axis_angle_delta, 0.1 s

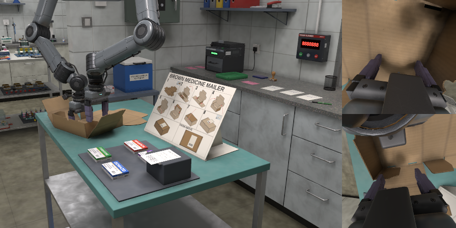R -86 -98 84, -2 0 -100, 100 -1 -2, 84. L -76 26 15, 0 0 -100, -100 1 0, 92. Base. Camera -1092 -1242 560, 77 56 -29, 59 -81 1

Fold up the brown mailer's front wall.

right position: 1.2 -0.2 -0.8; rotation: -0.03 -0.99 -0.16 1.1; gripper: 8.4
left position: 0.0 0.0 -1.1
